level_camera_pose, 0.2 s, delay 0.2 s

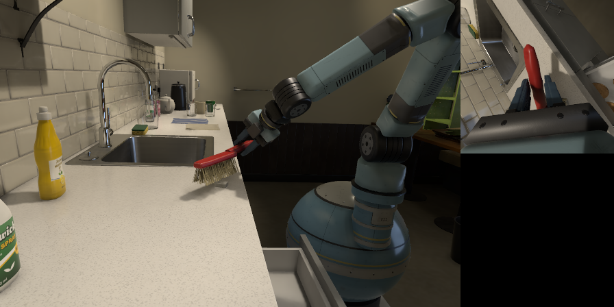R 44 214 915, -54 71 45, 62 69 -37, 30. Camera 314, 1 25 97, 100 -3 0
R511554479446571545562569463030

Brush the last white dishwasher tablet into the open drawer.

R507554488453569554553572455000
